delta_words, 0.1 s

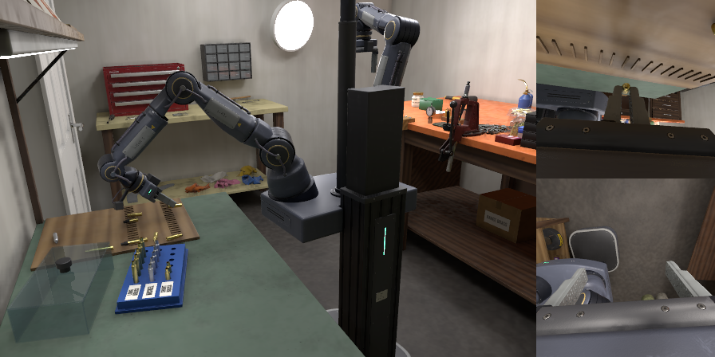R 377 139 1770, 0 100 0, 88 0 48, 110. L -332 491 1272, 62 67 41, -55 0 83, 10. Base. Camera 547, -1 31 95, 100 4 0

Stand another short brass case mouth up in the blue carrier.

R right 1 tipaway 0 L right 14 up 18 near 53 tipnear 7 cw 1 tipleft 11 close 10 B500500500
